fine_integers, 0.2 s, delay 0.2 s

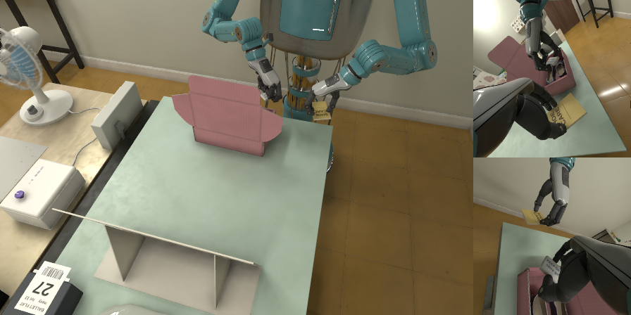R 438 -21 138, 0 0 -100, 57 82 0, 18, tips 17 24 106, 17 69 107, 6 44 63. L 428 150 138, 0 0 -100, -47 88 0, 38, tips 14 -18 124, 21 -70 125, 4 -73 125. Base. Camera 1236 242 850, -57 -28 -78, -41 91 -3
43842,-2121,13803,9401,29971,-46,1767,1722,2399,10631,1739,6887,10729,605,4446,6315,42813,15036,13766,-7630,30448,40,3838,1438,-1797,12419,2055,-7006,12471,408,-7264,12519,0,0,0

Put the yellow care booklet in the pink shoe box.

43849,-2113,13802,9400,29973,-38,277,1704,2611,10542,1759,6467,10618,606,4452,6311,42811,15057,13762,-7631,30452,52,2366,1639,-3698,12021,2013,-5909,12174,431,-6562,12317,1391,-10224,559
